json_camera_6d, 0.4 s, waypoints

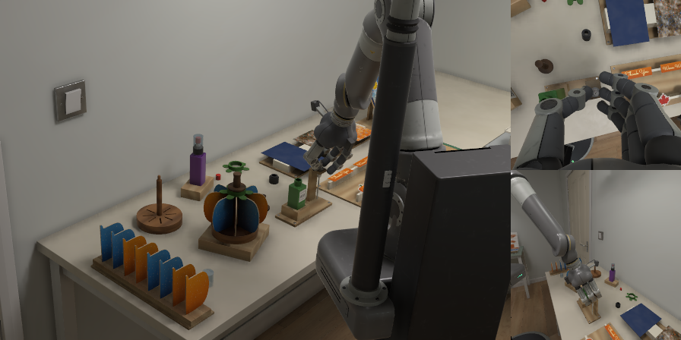R 179 -22 2036, -22 62 75, 81 -31 50, 9, tips 0 -18 175, 30 14 177, 0 15 178, -30 14 177. Base. Camera 1050, 5 -88 -46
{"arm": {"position": [0.179, -0.022, 2.036], "rotation": [-0.540, -0.722, 0.432, 0.811, -0.310, 0.496], "gripper": 0.009, "thumb": [0.000, -0.018, 0.175], "index": [0.030, 0.014, 0.177], "middle": [0.000, 0.015, 0.178], "ring": [-0.030, 0.014, 0.177]}, "base": [0.000, 0.000, 0.000]}

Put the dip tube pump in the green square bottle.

{"arm": {"position": [0.182, -0.066, 2.012], "rotation": [-0.540, -0.723, 0.432, 0.811, -0.310, 0.495], "gripper": 0.000, "thumb": [0.000, -0.014, 0.174], "index": [0.030, 0.013, 0.177], "middle": [0.000, 0.013, 0.177], "ring": [-0.030, 0.013, 0.177]}, "base": [0.000, 0.000, 0.000]}
